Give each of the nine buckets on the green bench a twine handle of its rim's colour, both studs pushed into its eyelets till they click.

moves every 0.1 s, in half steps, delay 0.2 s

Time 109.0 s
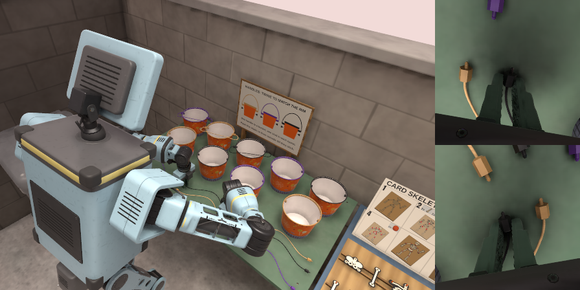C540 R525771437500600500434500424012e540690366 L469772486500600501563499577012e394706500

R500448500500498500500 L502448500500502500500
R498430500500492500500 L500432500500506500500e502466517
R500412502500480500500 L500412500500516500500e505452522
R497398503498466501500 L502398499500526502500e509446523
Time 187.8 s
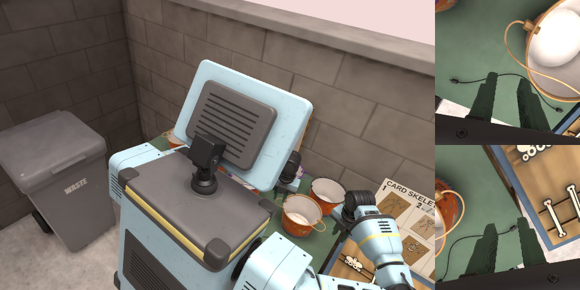C540 R626726388501600500542500409025e624681312 L577727432500600500596500471025e505680459

R505512464500576500500e496492466 L490512481500428500500
R503518464502576500500 L490520481500426502500
R503528464502578500500 L490528481500426502500
R503546464500574500500 L487546476500430500500e494534492
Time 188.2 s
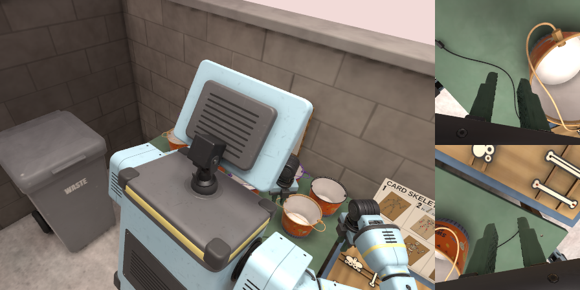C540 R626728381500600500494500400025e623680306 L575729429500600500598500518025e504683458

R504562468500564500500 L487560476502438500500
R502566474500552500500 L488566481502450500500
R501558480500538500500 L492560484500464500500
R501540486500522500500 L494540490500478500500
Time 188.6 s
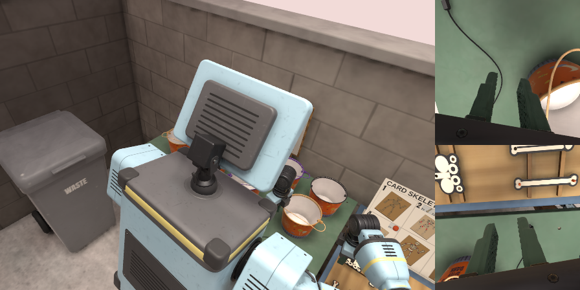C540 R627741373500600500441500419025e621682297 L572742423500600501575500566025e502693455

R501518494500510500500
L500504500500498500500
hold
hold
